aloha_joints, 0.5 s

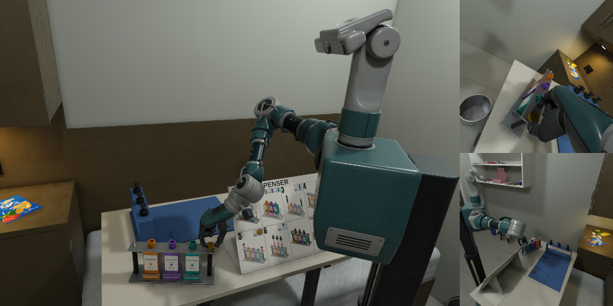R joints 99 48 -139 136 13 -54 98, 399 -88 135, 5 1 -100, 92 40 5, 12, tips 15 29 124, 15 67 126, 6 44 74, -10 40 66, -21 39 60. Torso joints 803. Base. Camera 137 634 741, 27 -90 -36, -95 -30 5
[1.729, 0.836, -2.418, 2.370, 0.227, -0.939, 1.718, 0.12, 0.015, 0.029, 0.124, 0.015, 0.067, 0.126, 0.006, 0.044, 0.074, -0.010, 0.040, 0.066, -0.021, 0.039, 0.060, 0.803, 0.000, 0.000, 0.000]

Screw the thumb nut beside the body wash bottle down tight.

[1.564, 0.810, -2.238, 2.389, 0.292, -1.236, 1.837, 0.00, 0.016, 0.037, 0.122, 0.016, 0.057, 0.123, 0.006, 0.044, 0.069, -0.010, 0.040, 0.061, -0.021, 0.039, 0.055, 0.804, 0.000, 0.000, 0.000]
